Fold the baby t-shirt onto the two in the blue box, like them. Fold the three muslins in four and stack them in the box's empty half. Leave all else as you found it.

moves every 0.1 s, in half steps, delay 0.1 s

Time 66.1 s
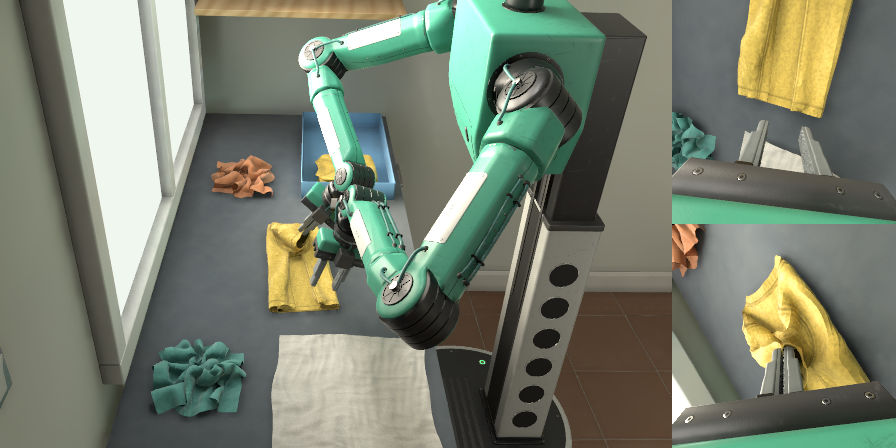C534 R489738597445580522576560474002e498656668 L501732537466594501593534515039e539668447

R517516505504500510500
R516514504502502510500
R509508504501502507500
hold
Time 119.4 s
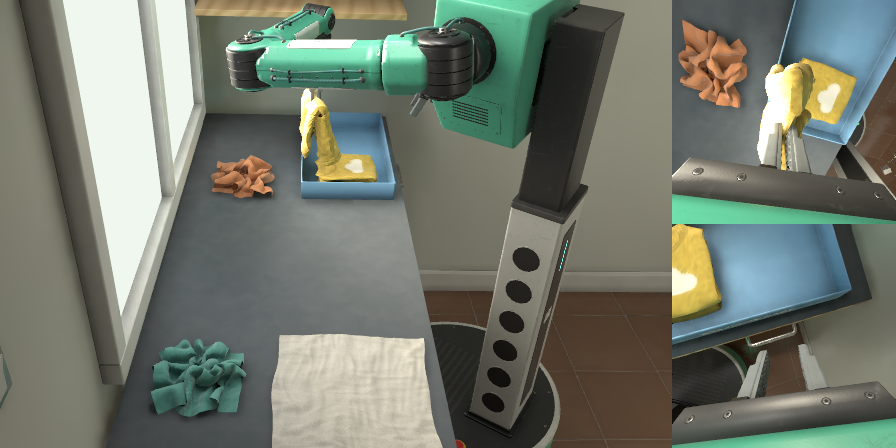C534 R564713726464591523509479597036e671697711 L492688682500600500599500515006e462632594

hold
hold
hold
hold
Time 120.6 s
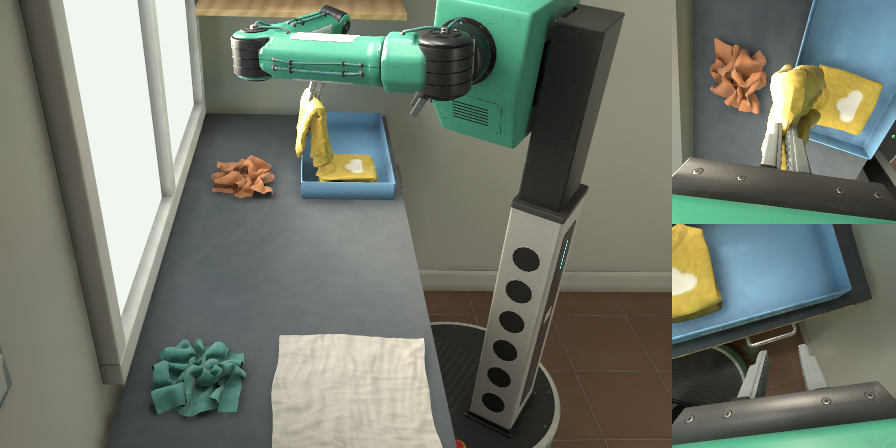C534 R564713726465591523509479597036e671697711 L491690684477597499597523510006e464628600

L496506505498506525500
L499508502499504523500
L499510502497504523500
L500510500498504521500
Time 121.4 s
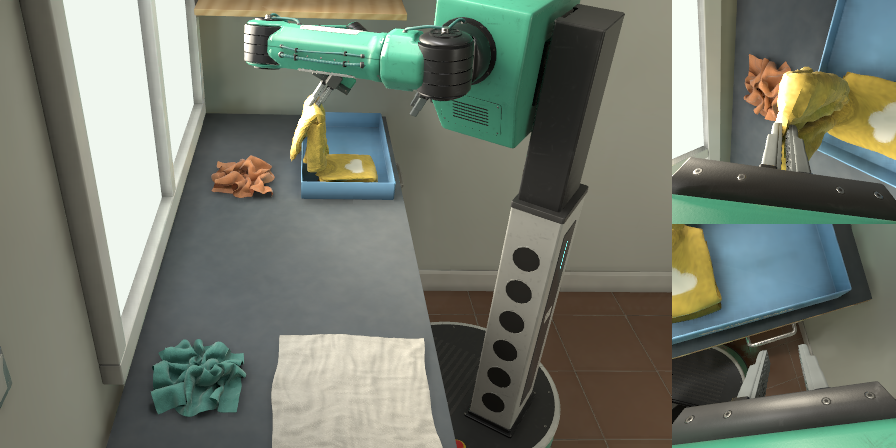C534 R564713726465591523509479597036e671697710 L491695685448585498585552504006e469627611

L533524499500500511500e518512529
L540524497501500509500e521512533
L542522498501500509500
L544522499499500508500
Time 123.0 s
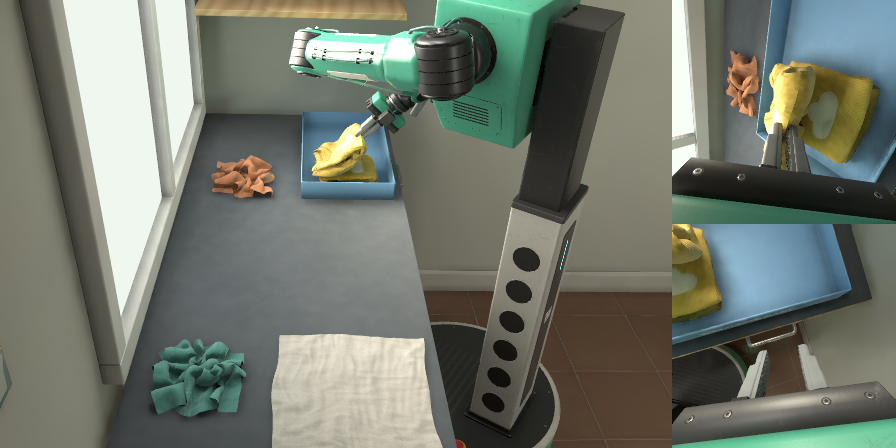C534 R564713726465591523509479597036e670697711 L523718687430571497571570503006e492641638

L522528498500500504500
L519528497500500504500
L518526499e522530505
L516526498501500503500
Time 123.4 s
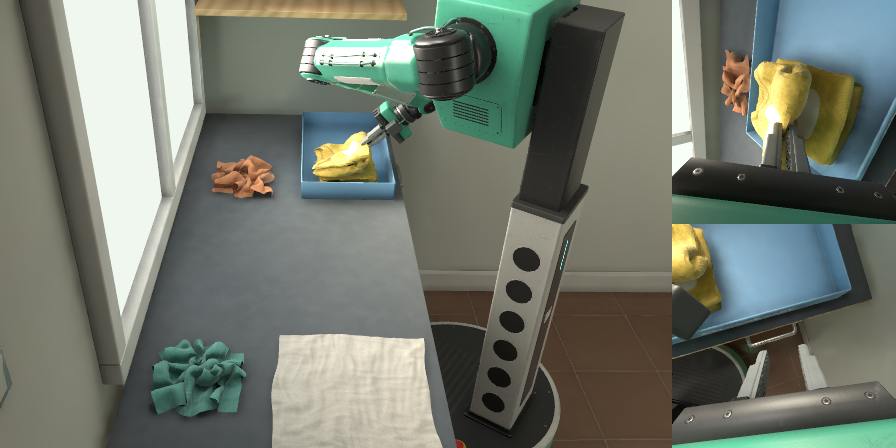C534 R564713726464591523509479597036e670697711 L527725687428569497569572503006e498646641

L514524497
L512522496501500503500
L510520498
L510520498499500502500
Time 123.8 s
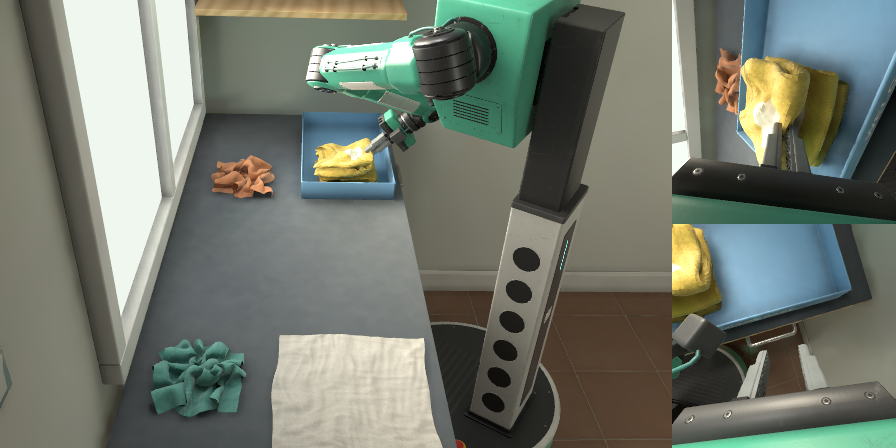C534 R564713726464591523509479597036e670697710 L530731687426568497568574503006e502651641

L507516499
L504508500
hold
hold
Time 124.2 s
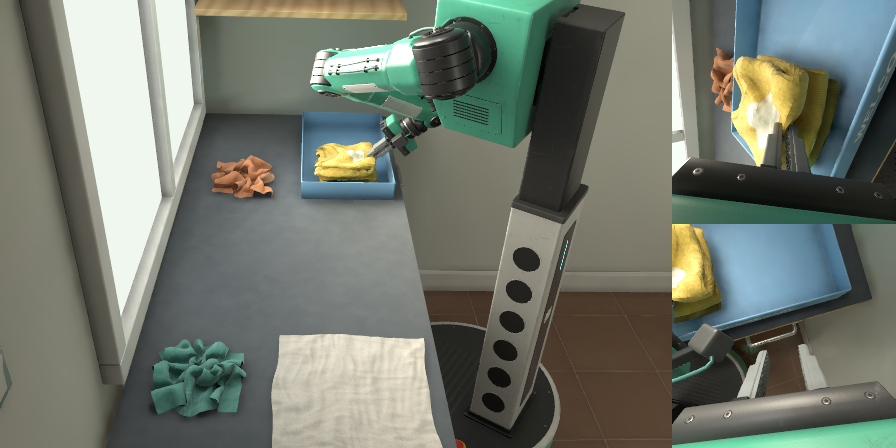C534 R564713726464591523509479597036e670697710 L531734687426567497567574503006e505654642

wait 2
L501506498
L501510498501502503500
L502510496
L501506498500500500508
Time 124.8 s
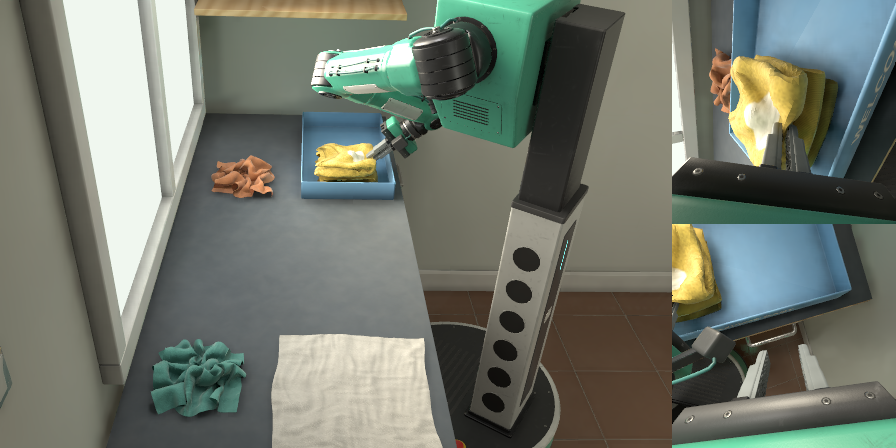C534 R564713726464591523509479597036e670697710 L531735687425567498567575502006e505655642

L501500498
L503496497500500500512
L505496498
L507496499
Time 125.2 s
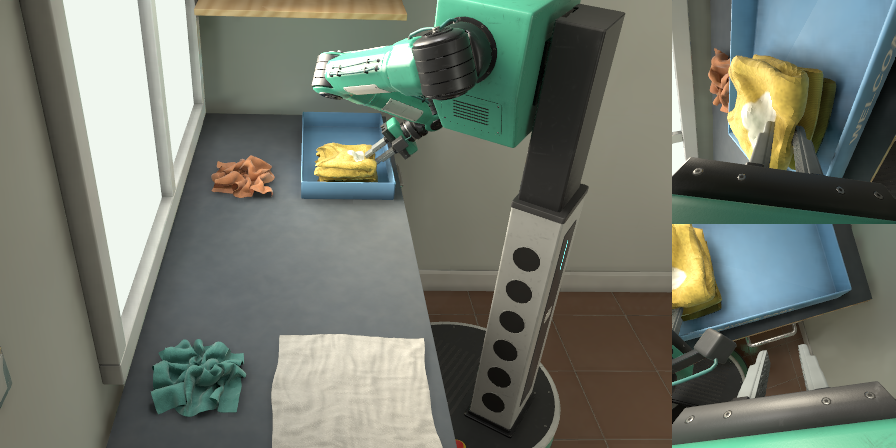C534 R564713726465591523509479597036e670697710 L532736687426567497567575502024e506656642

L512492498501500498500
L519488497502500496500
L523484497501500492500
L524480499500500489500
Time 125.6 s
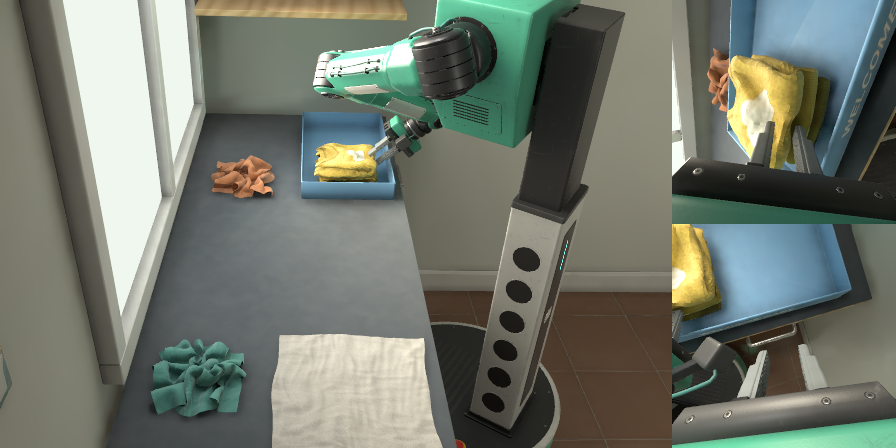C534 R564713726464591523509479597036e670697710 L535734687427568498568573503024e506655642

L518478499501500487500
L510478498500500485500
L503476497501500483500e472480490
L502474496502500479500
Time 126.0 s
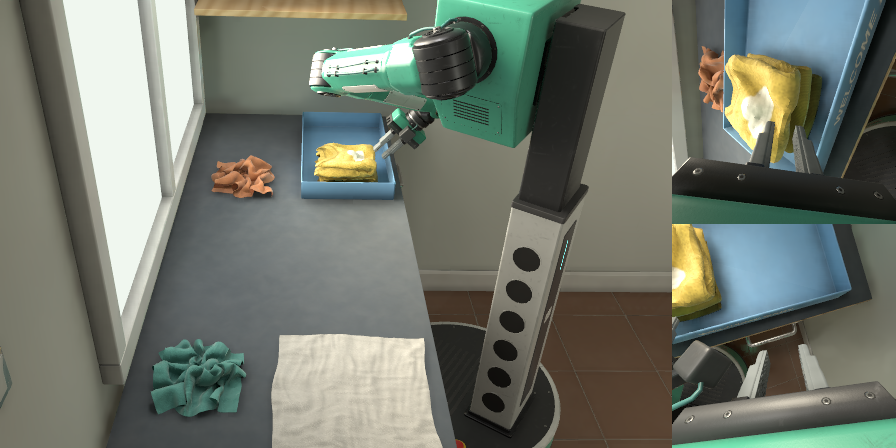C534 R564713726464591523509479597036e670697710 L538730687435576498576565502024e503654641

L498472495501500477500
L496472494500500474500
L494474493501500472500
L492474494501500472500
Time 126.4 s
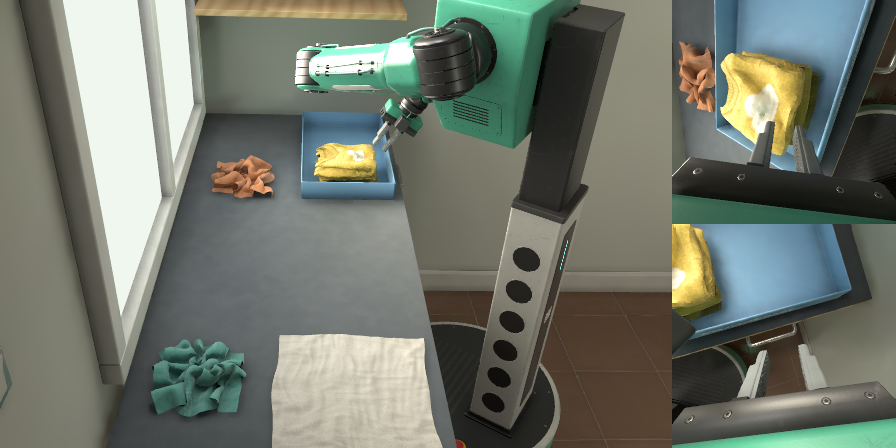C534 R564713726464591523509479597036e670697711 L538724687450586499586551503024e495650636

L490476494500500474500
L483480493500500474500
L477482493501500472500
L472482490502498470500
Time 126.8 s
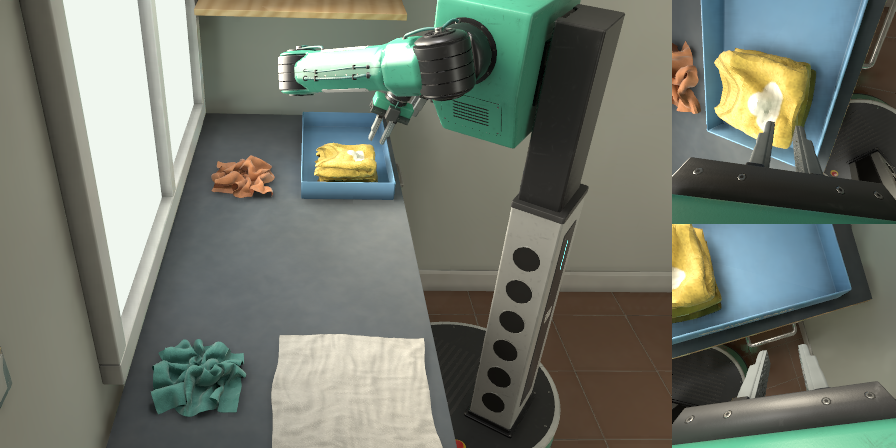C534 R564713726464591523509479597036e670697711 L535719686468595499595532503024e485649627

L467482491502498470500
L465484490501500472500
L477490493501500483500
hold
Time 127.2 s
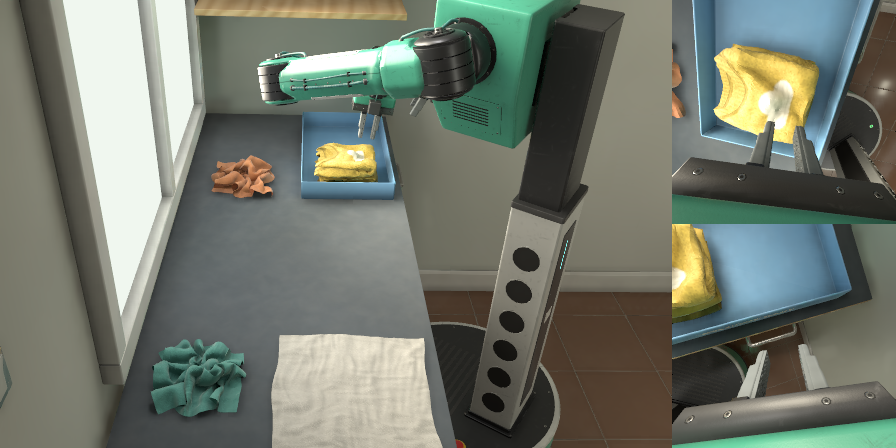C534 R564713725464591523509479597036e670697711 L527716684489599500599511504024e476649615

hold
hold
hold
hold
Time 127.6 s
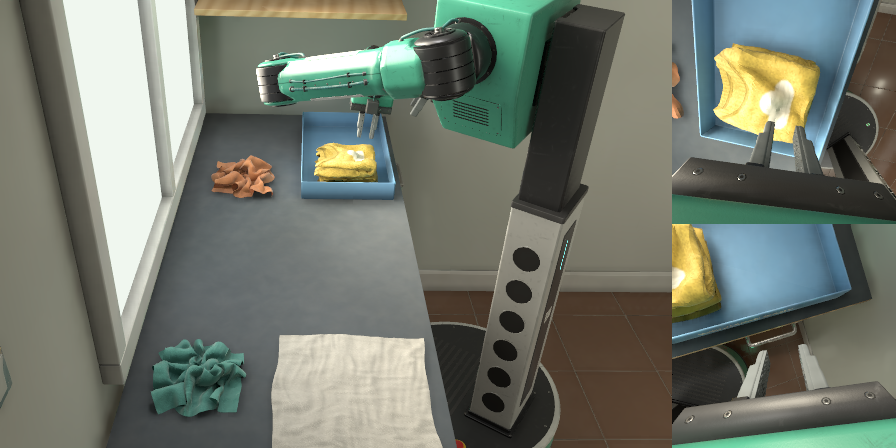C534 R564713726464591523509479597036e671697711 L527716684489599500599511504024e475649613

L487500499502500496508
L473504502501500492500
L464508504500500489500
L463512506500500489500
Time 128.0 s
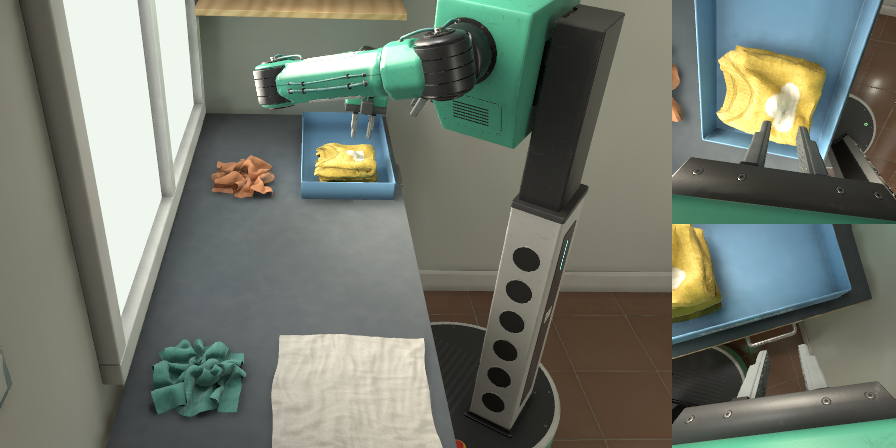C534 R564713726464591523509479597036e670697711 L523716685493600500600507504032e474649611

L465520505499500491500
L471526503500500494500e496506488
L480528502
L488530502501500498500
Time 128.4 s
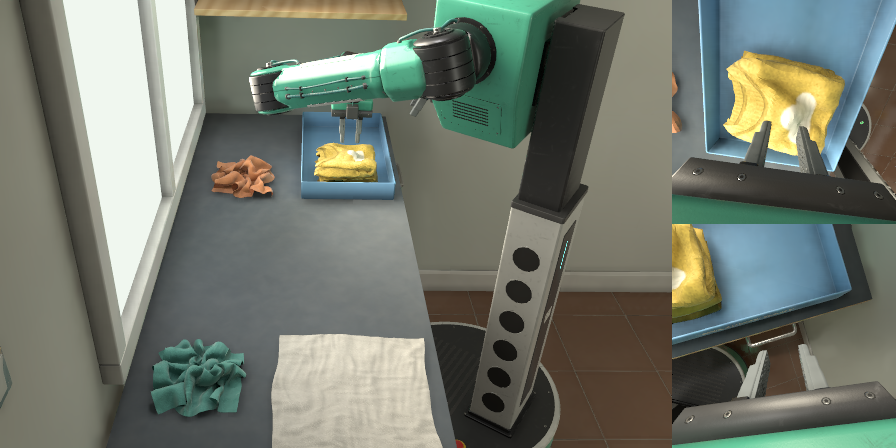C534 R564713726464591523509479597036e671697711 L516721687499600500600501504032e472651607

L496532500
L496530500
L498518499
hold
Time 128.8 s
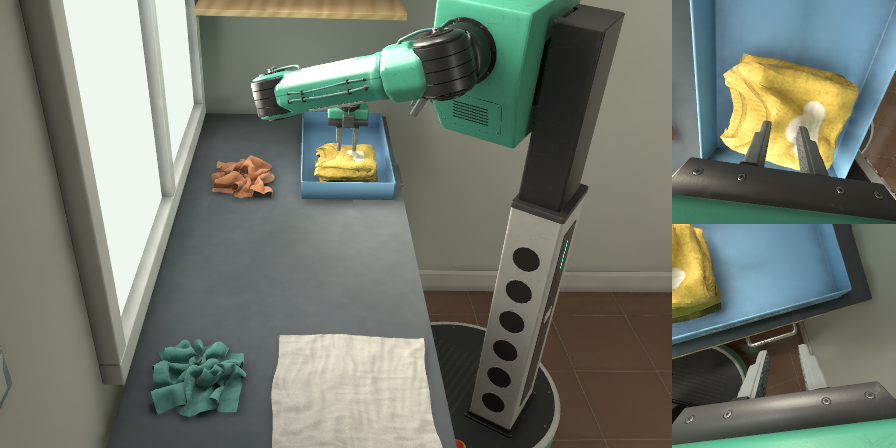C534 R564713726464591523509479597036e671697710 L515728687500600500600500504032e474654606

hold
hold
L502500496
L502506496
L501510498
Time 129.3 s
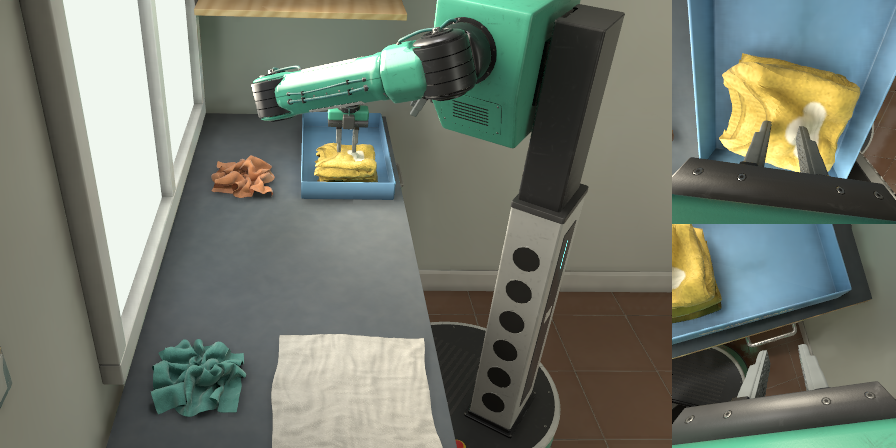C534 R564713726464591523509479597036e671697710 L515729687500600500600500504032e474655606

L501510498
L501508498
L501508498
L499508497
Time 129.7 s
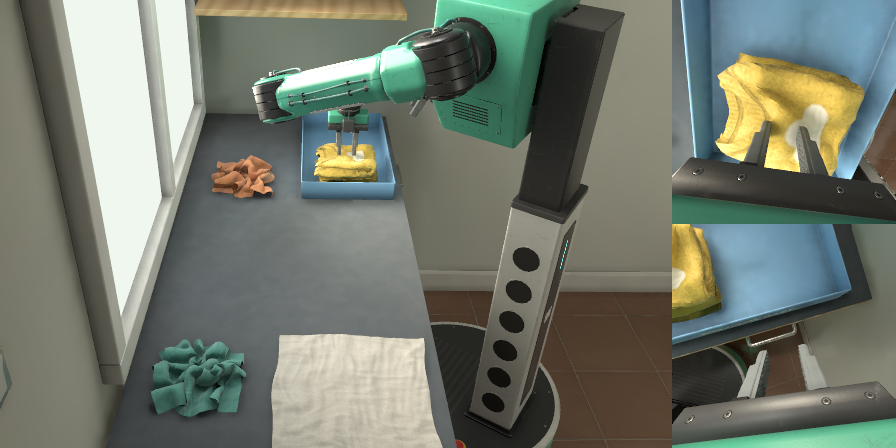C534 R564713726464591523509479597036e671697710 L515731687500600500600500504032e474656606

L500510496
L502510496
L501510498
L501510498
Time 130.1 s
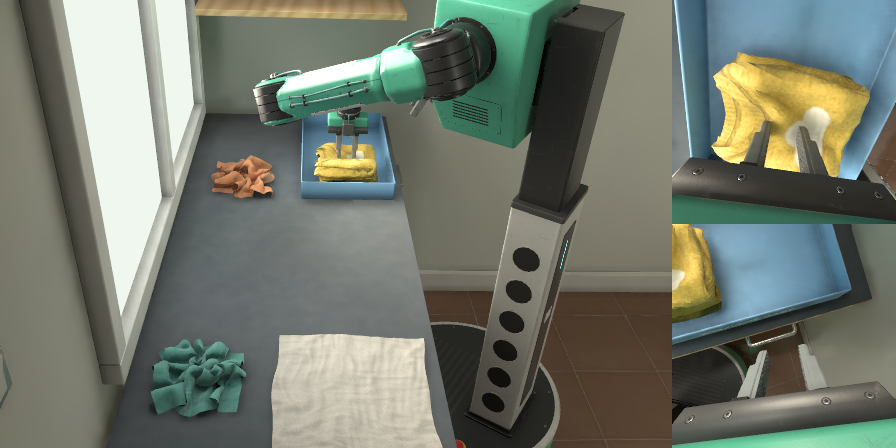C534 R564713726464591523509479597036e671697710 L515734687500600500600500504032e475657606

L501510498
L501508498
L501508498
L501510498
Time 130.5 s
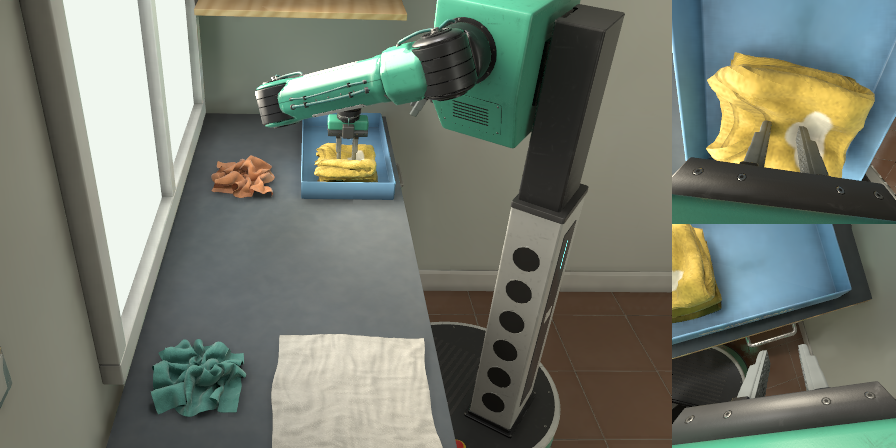C534 R564713726464591523509479597036e671697710 L515736687500600500600500504032e476659606

L499510497
L500510496
L502510496
L502512496
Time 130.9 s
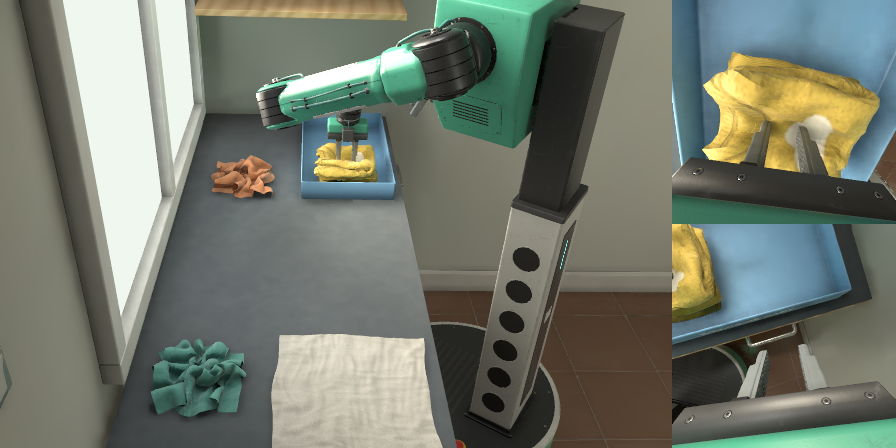C534 R564713726464591523509479597036e671697710 L515738687500600500600500504032e476660606

L502510496
hold
hold
L501498498
hold
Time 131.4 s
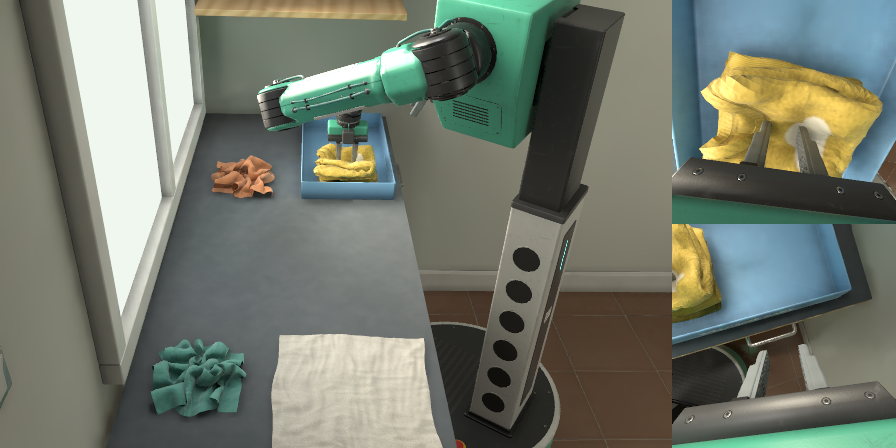C534 R564713726464591523509479597036e671697710 L515740687500600500600500504032e477661606

hold
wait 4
L500486496
L500470496
L500460496
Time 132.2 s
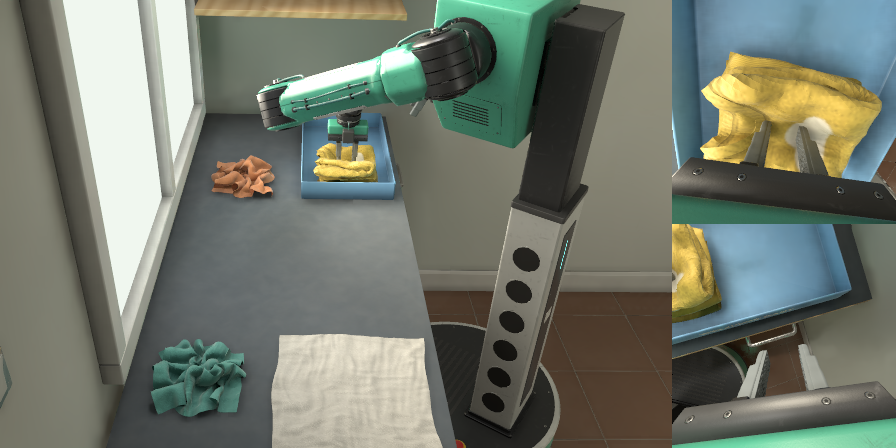C534 R564713726464591523509479597036e671697710 L515738687500600500600500504032e476660606

L498454495
L496450494
L495452491
L489452489
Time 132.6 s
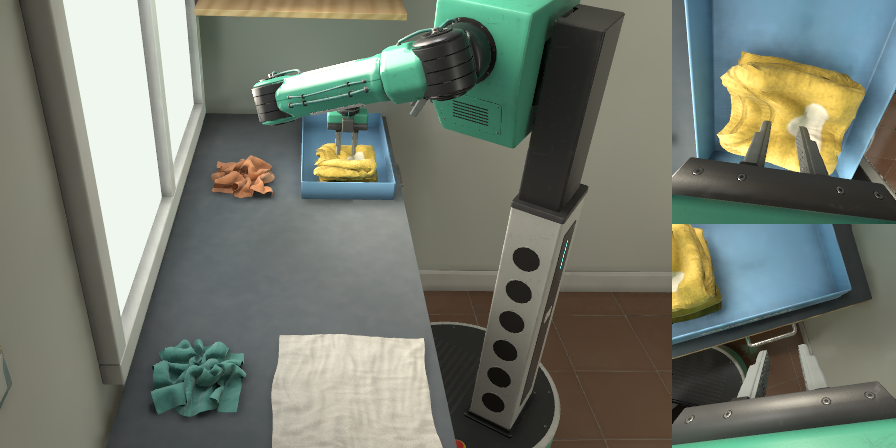C534 R564713726464591523509479597036e671697710 L514729687500600500600500504032e474656605

L480454485
L466460477
L448464470e472468462
L435470464
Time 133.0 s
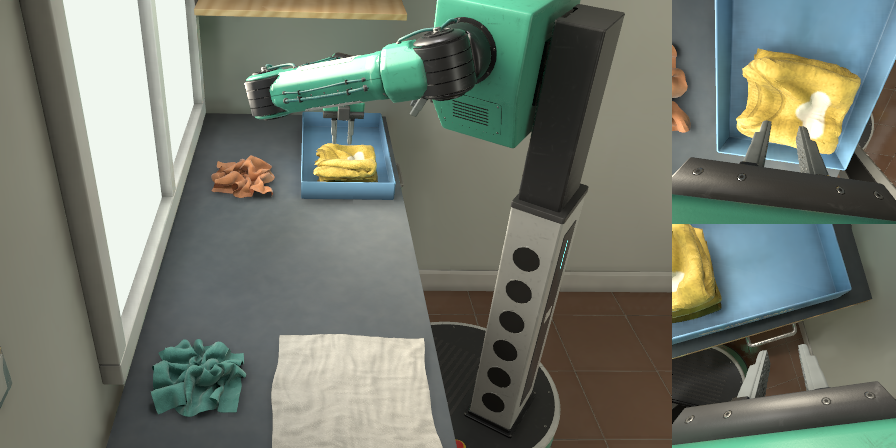C534 R564713726464591523509479597036e671697710 L510720684500600500600500504032e470651601

L431474463
L435480464
L445484471
L468490482
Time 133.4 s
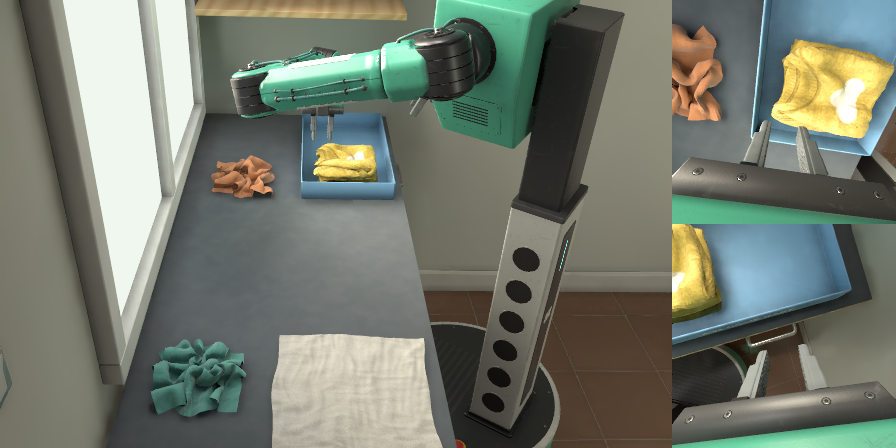C534 R564713725464591523509479597036e671697711 L496714676500600500600500504032e464646590

hold
L501498498
hold
L501500498500496500494
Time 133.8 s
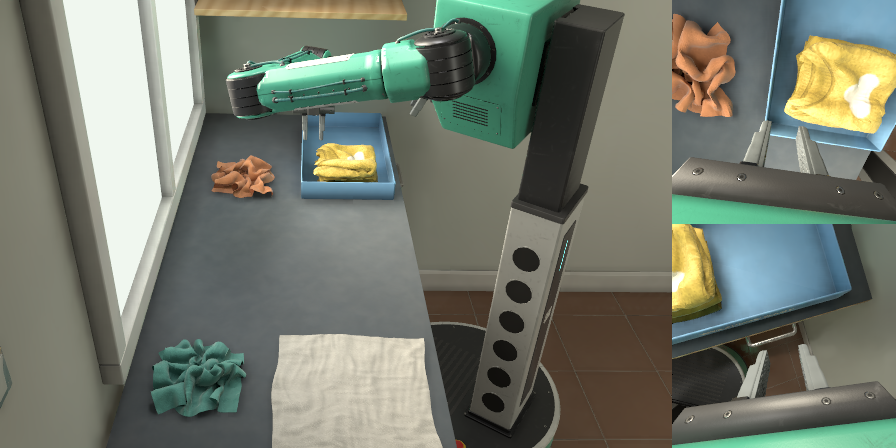C534 R564713726465591523509479597036e671697711 L491713674500600500600500503032e463645587

L503500499500484500500
L504498500499472502500
L506498500499466502500
L510498502500466500500
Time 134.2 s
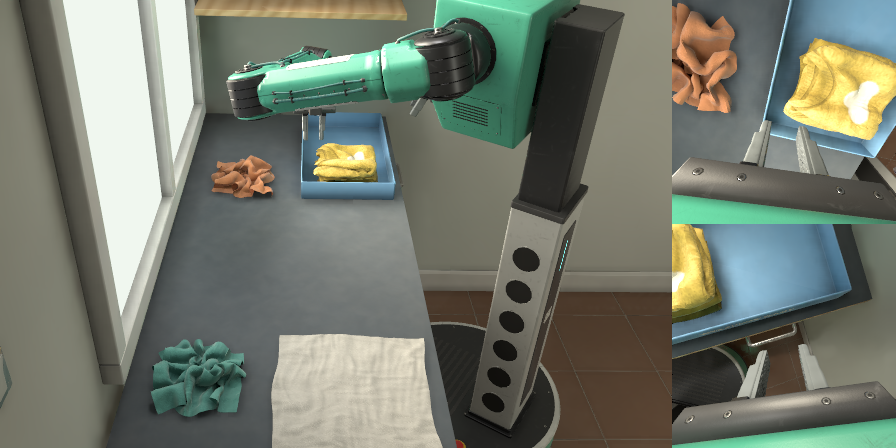C534 R564713725465591523509479597036e671697711 L492713674500600500599500515032e463645587

L513498505500466500500e504504510
L515498506500466500500e505504513
L517498507500466500500e505506513
L518500508500466500500
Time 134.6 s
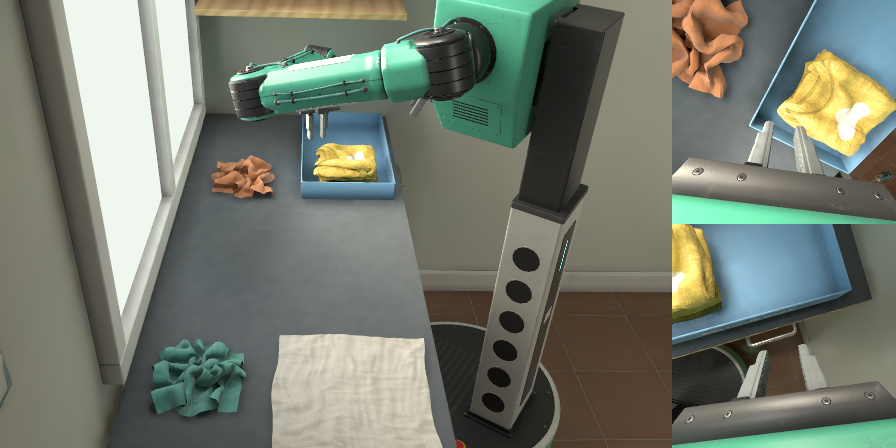C534 R564713725464591523509479597036e671697710 L494713676500600499592501540026e464647589

L522498509500466500500
L524498510502466501500
L523498512502466501500
L523500512500466500500
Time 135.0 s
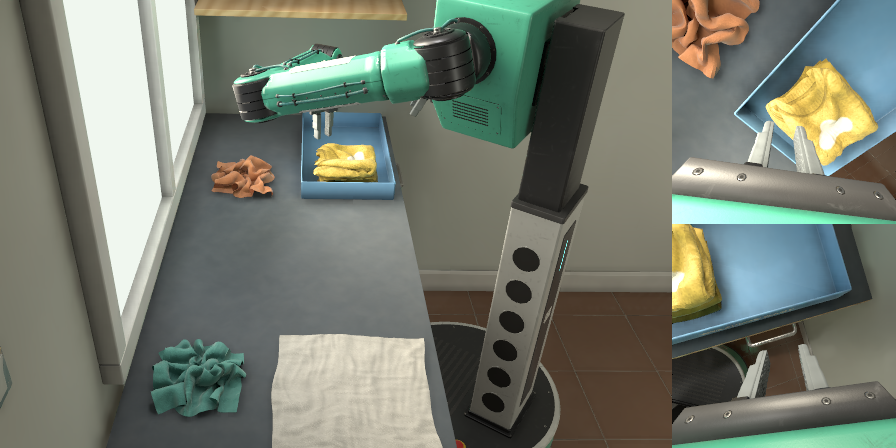C534 R564713726465591523509479597036e671697711 L498713678500600499578500562026e466649592

L525506513500466500500
L526512511500464500500
L524514510500466500500
L522516509501466503500
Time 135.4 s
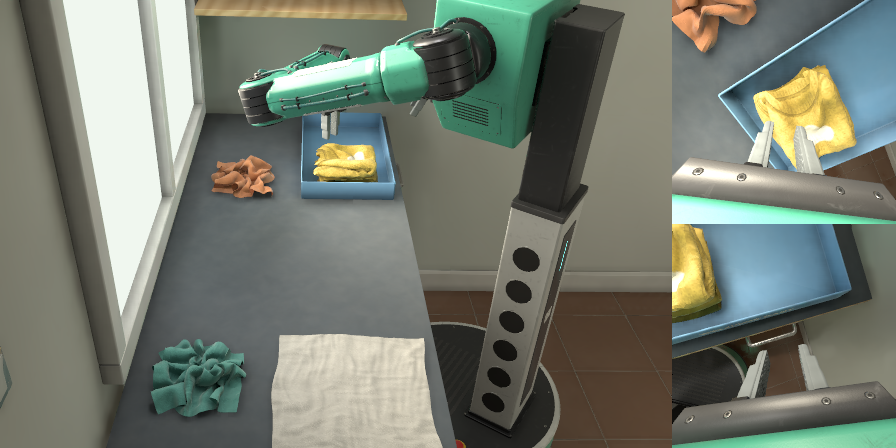C534 R564713726465591523509479597036e671697711 L504715681500600499559501581026e469653596

L520518508501466503500e513516516
L520520508500466500500e514516514
L518522508500466500500
L517522507502466501500
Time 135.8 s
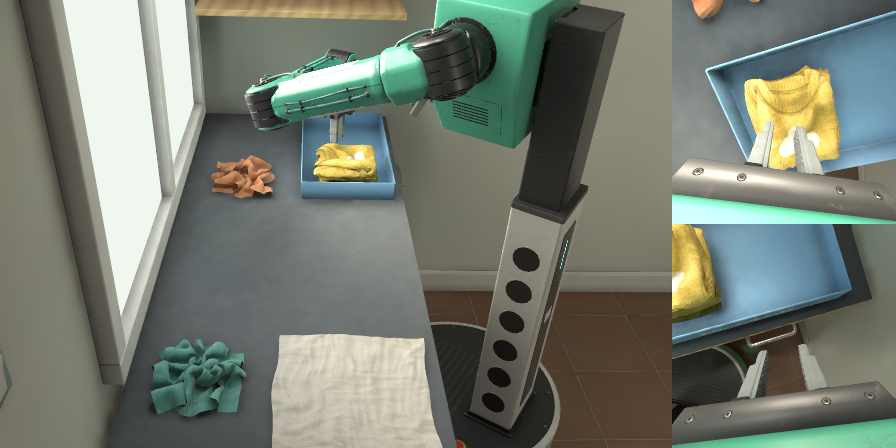C534 R564713726464591523509479597036e671697711 L508719684500600499537501593026e472657600

L513522505502466501500
L510522502500466500500
L506522500500466500500
L504524500502468501500
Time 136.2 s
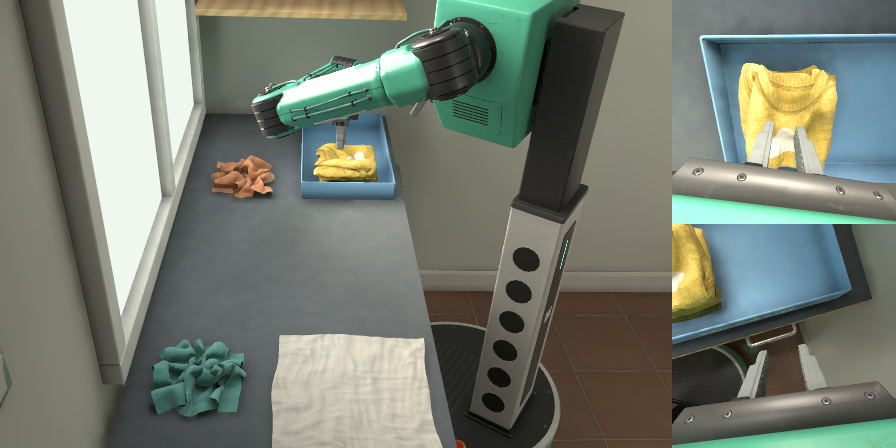C534 R564713726465591523509479597036e671697710 L511724686500600499511501599026e475662601

L503524499502480501500
L502524496
L502524496e504504502
L501524498
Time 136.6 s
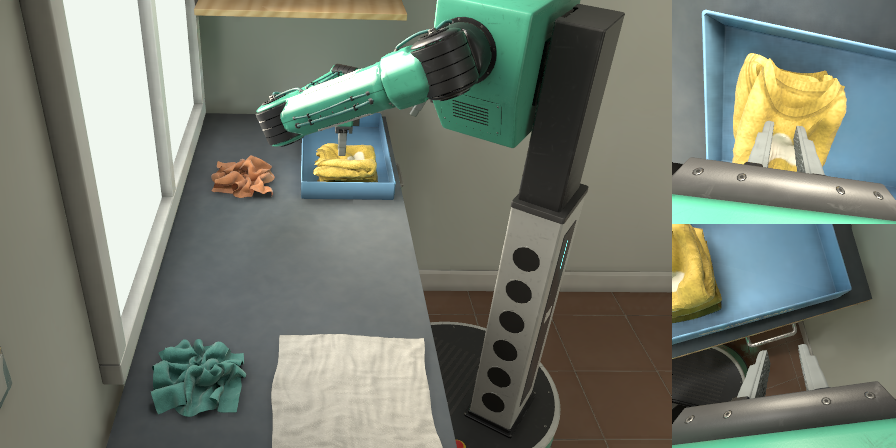C534 R564713726464591523509479597036e671697710 L511730686500600499496501600026e477667600

L501524498
L502524496500500500516
L501514498
L499504497
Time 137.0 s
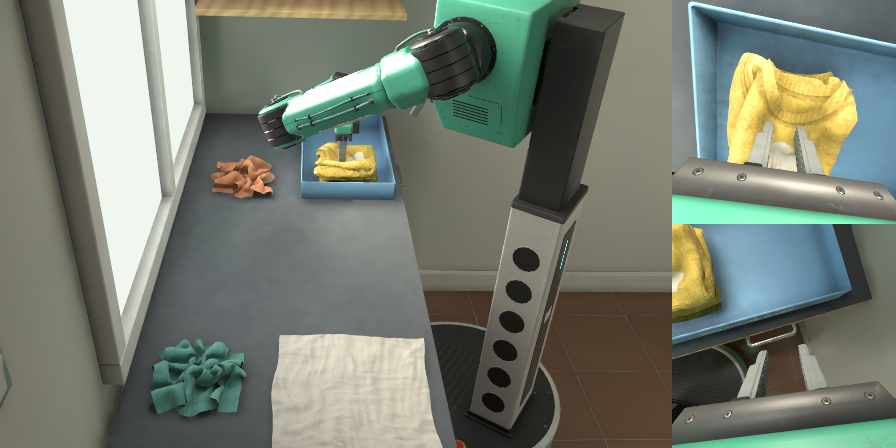C534 R564713726464591523509479597036e671697710 L511736686500600499496501600036e478668600

hold
L501498498500500500516
L501498498
hold
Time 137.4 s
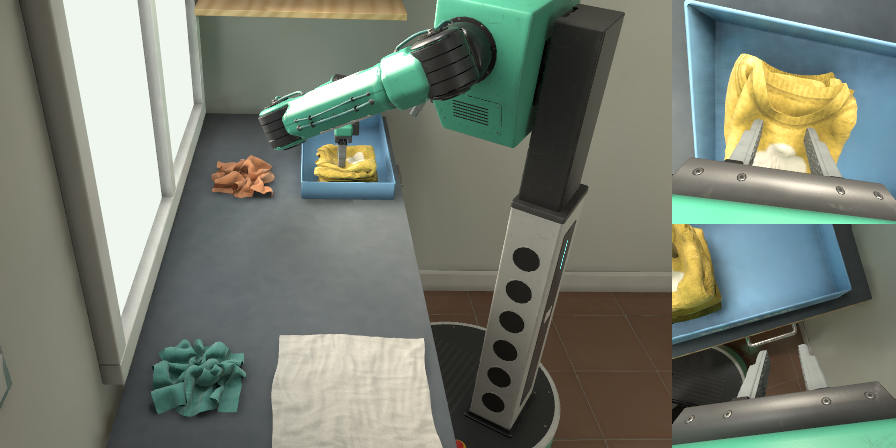C534 R564713726464591523509479597036e671697710 L511736686500600499496501600058e479669600

hold
L501498498500500500517
hold
hold
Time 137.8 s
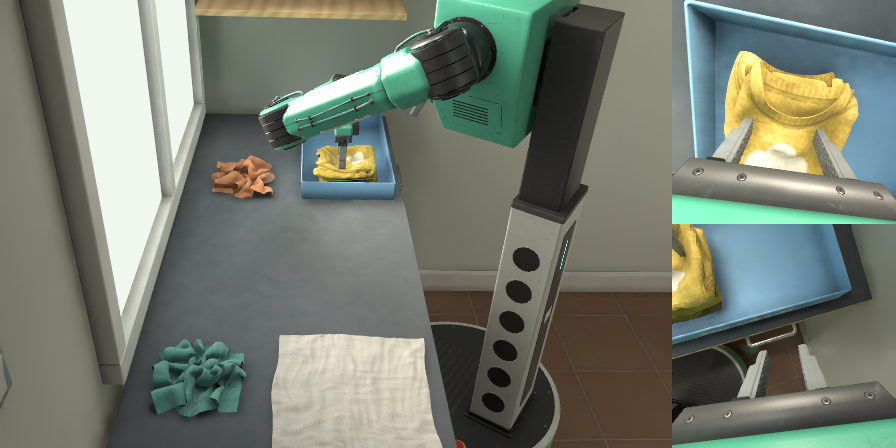C534 R564713726464591523509479597036e671697710 L511736686500600499496501600074e479669600

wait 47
L502498496502500501516
hold
hold
hold
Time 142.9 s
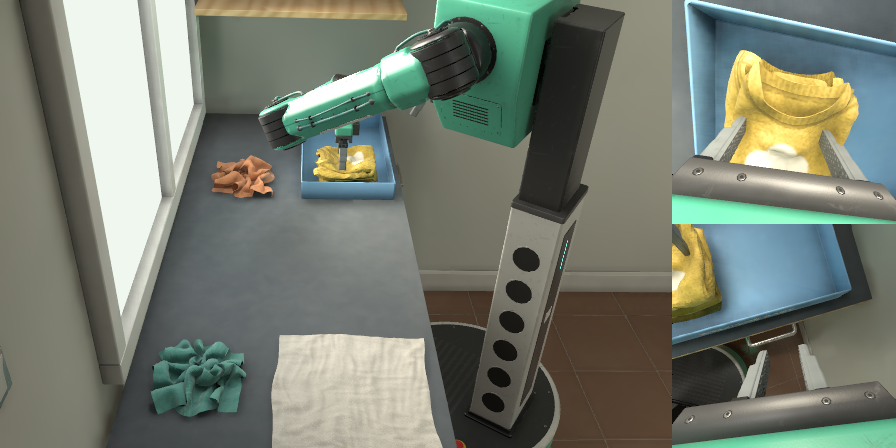C534 R564713726464591523509479597036e671697710 L511736686500600500496500600090e479669600

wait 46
L499500497500500500514
hold
L501498498
hold
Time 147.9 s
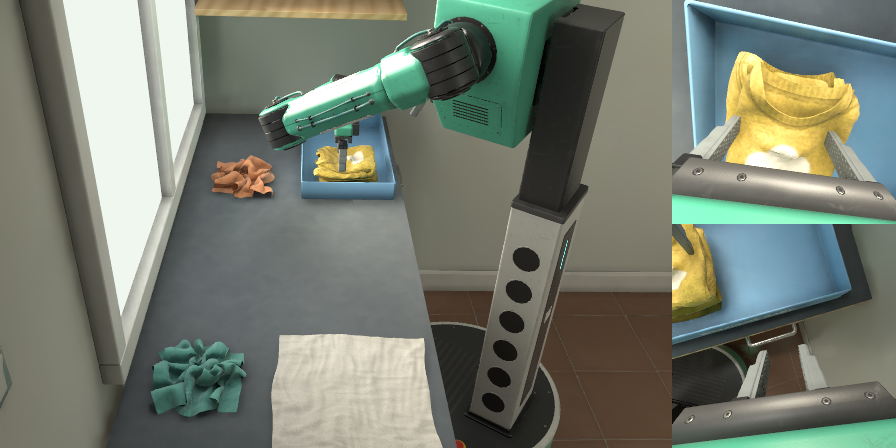C534 R564713726464591523509479597036e671697710 L511736686500600499496500600104e479669600

L501498498
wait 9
L501480498
L501462498501500498500
L501454498
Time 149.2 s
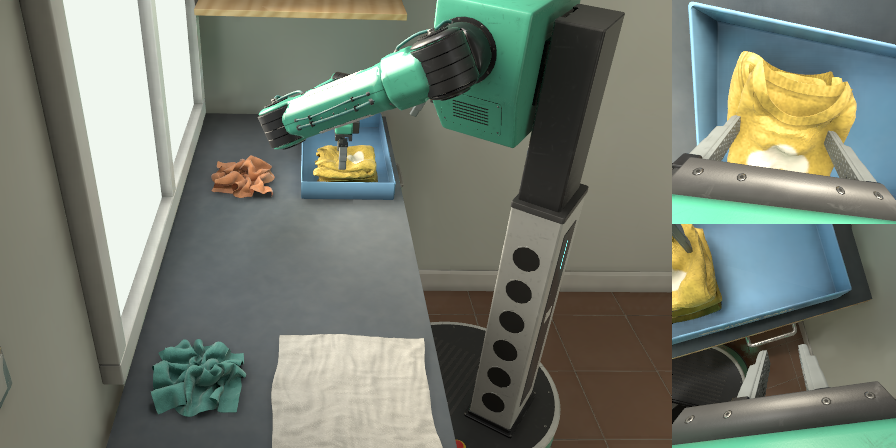C534 R564713726464591523509479597036e671697710 L511734686500600500496500600104e478668600

L500456496500502500460
L493454495500500500460
L487452495500502500460e482472497
L477458493500514500460
